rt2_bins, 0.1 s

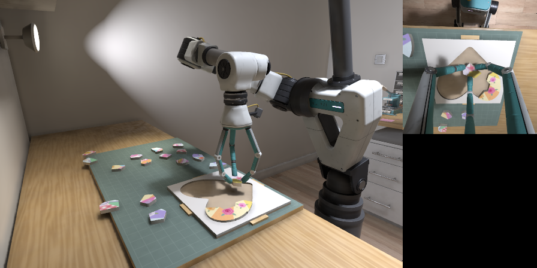R 453 -12 861, 0 3 -100, 38 92 3, 28, tips 0 -19 199, 18 11 199, -18 11 199. Base. Camera 794 505 1169, -40 -87 -28, -90 43 -3

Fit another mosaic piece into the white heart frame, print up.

0 128 134 126 127 129 126 236 128 128 128 128 128 128 128 128 128 128 128 128
